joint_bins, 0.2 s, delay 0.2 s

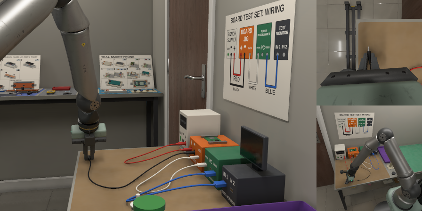R joints 64 41 24 118 12 10 -63, 445 -301 15, 38 3 -93, 9 -100 0, 10. Torso joints 471. Camera -654 -332 365, 97 -19 -16, -19 -98 0

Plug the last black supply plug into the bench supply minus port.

125 116 123 125 133 137 138 0 128
